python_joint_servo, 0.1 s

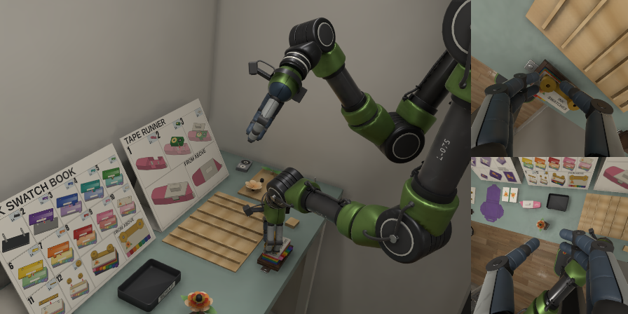R joints -37 18 120 40 -93 122, 460 160 1270, 31 31 -90, 29 -93 -22, 31, tips 0 -24 145, 12 24 147, -12 23 147. L joints -27 -1 82 23 -46 143, 446 -3 881, 0 0 -100, 59 -81 0, 31, tips 0 25 145, 12 -24 146, -12 -23 147. Torso joints 829. Base. Camera 117 996 1675, 37 -81 -46, -89 -46 9
right.servo_j([-0.641, 0.318, 2.090, 0.697, -1.617, 2.132])
right.gripper.move(0.031)
right.move_thumb(0.000, -0.024, 0.145)
right.move_index(0.012, 0.024, 0.147)
right.move_middle(-0.012, 0.023, 0.147)
left.servo_j([-0.478, -0.020, 1.434, 0.405, -0.807, 2.488])
left.gripper.move(0.031)
left.move_thumb(0.000, 0.025, 0.145)
left.move_index(0.012, -0.024, 0.146)
left.move_middle(-0.012, -0.023, 0.147)
torso.move(0.829)
base.move(0.000, 0.000, 0.000)

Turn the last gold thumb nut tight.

right.move_thumb(0.000, -0.024, 0.146)
left.servo_j([-0.479, -0.022, 1.435, 0.404, -0.806, 2.486])
left.gripper.move(0.022)
left.move_thumb(0.000, 0.018, 0.145)
left.move_index(0.012, -0.018, 0.146)
left.move_middle(-0.012, -0.016, 0.147)
